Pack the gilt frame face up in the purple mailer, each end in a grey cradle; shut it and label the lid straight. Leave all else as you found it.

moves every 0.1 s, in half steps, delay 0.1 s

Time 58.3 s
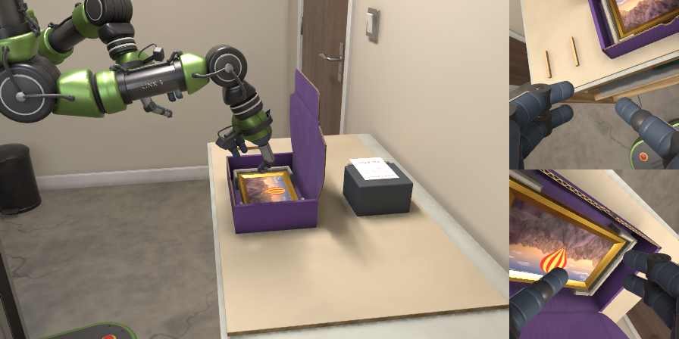C525 R498602480499584554437457565041t500472644i512531646m488529646e403553445 L459576504558576530475551418036t500527646i512474646m488474646e360553542

R474480489532568522500t500497501i500499501m500501501 L623456466531546494500
R474480489534568523500 L623456466533546494500
R472484490534568523500 L623454466533546494500
R470486489533568525500 L623454466533546494500
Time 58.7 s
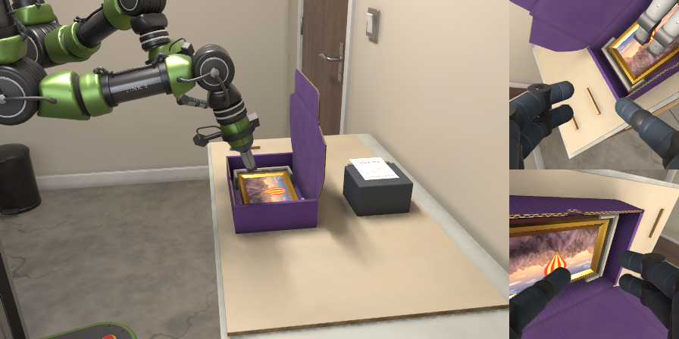C525 R495599479514572568473437573043t500470645i512530647m488530646e396553443 L481569498568568526456566439036t500527646i512474646m488474646e379549532

R465492490530566526500 L623452467531546494500
R465494490529566528500 L623452467531548494500
R465502491531566529500 L623452467531548494500
R465510491531566530500 L620452469533546494500
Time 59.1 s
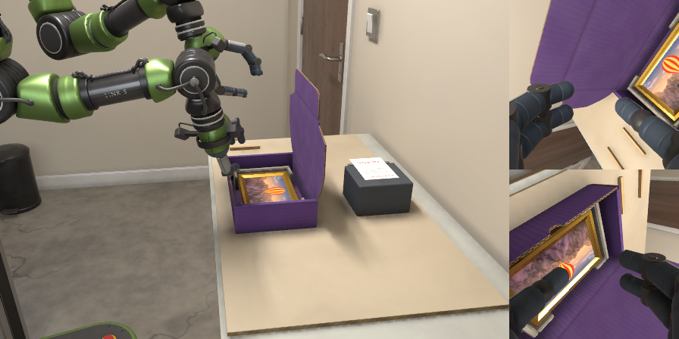C525 R490598477532563571513423563044t500469645i512530647m488530646e388552443 L504561492577562518445577467036t500527646i512474646m488474646e397540524

R467520490531566530500 L607456474528542495500
R471526492530566532500 L587464479523534497500
R477538492530566532500 L554476486514522497500
R484546496530564532500
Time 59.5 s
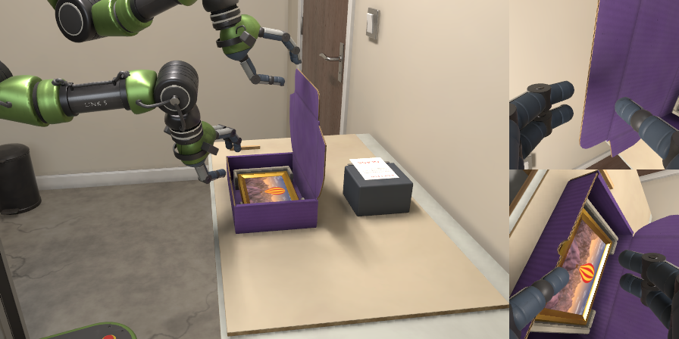C525 R485602475548558566548420536044t500469645i512530647m488530646e381551443 L521555487581558510443581491036t500527646i512474646m488474646e410530519

R495554496528562531500
R505556498527558529500
R510546498521544522500
R510532498514530513500
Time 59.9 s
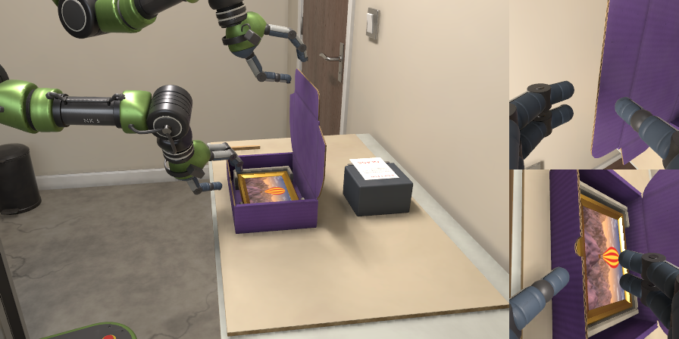C525 R486612474559557556568427502044t500469645i512530647m488530646e380551443 L521554487581558509443582493036t500527646i512474646m488474646e410529519

R505516498
hold
hold
R497498501500500500500
